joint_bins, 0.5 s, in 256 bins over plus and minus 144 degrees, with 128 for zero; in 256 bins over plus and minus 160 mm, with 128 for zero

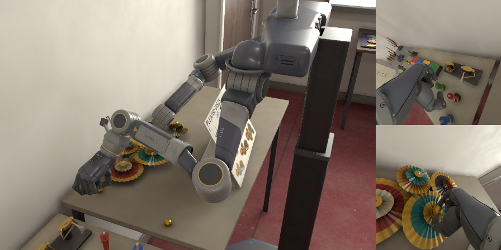R joints -10 62 -96 59 37 -92 126, 496 26 867, 0 1 -100, 68 -73 0, 12, tips 17 28 107, 18 64 108, 7 45 63, -10 42 56, -22 41 51. L joints 85 59 -84 100 26 -86 67, 443 482 1003, -1 0 -100, -54 -84 0, 19, tips 16 -23 107, 17 -71 108, 6 -43 74, -10 -40 66, -21 -39 59. Torso joints 685. Base. Camera -148 1166 1735, 34 -79 -50, -92 -40 0

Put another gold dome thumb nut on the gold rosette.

114 130 141 101 137 121 143 0 128 128 128 128 128 128 128 128 128 128 128 128 128 128 128 128 128 128 128 128 128 128 51 128 128 128 128 128 128 128 128 128 128 128 128 128 128 128 128 128 128 128
